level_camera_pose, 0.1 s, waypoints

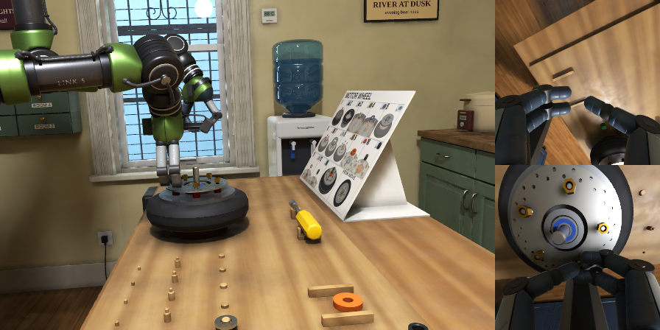R -150 178 769, 1 100 0, 7 0 -100, 0, tips 0 -6 126, 12 12 132, -12 0 126. L -138 115 1154, 0 100 0, 91 0 -41, 16, tips 0 17 129, 12 -16 131, -12 -15 131. Base. Camera 284, -1 18 98, 100 4 0
R463544442501600500507500400000t500500500i500500500m500500500 L465529539500600500591500459016t500500500i500500500m500500500 B500500500

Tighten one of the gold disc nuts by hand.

R462545442500600500508500400000t500498500i500501500m500501500 L465529538500600500591500458016
